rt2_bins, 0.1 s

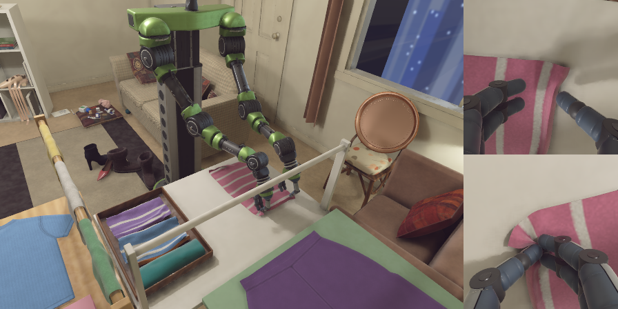R 751 -50 19, -2 0 -100, -100 7 2, 0, tips 0 -7 147, 12 6 148, -12 6 147. L 754 111 39, -1 0 -100, 100 1 -1, 33, tips 0 26 145, 12 -25 147, -12 -25 147. Base. Camera 1385 -756 1004, -63 51 -59, 60 80 5

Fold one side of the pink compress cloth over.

0 128 128 128 128 128 128 255 128 128 128 128 128 128 128 128 128 128 128 128 128 128 128 176 128 128 128 128 128 128 128 128 128 128 128 128
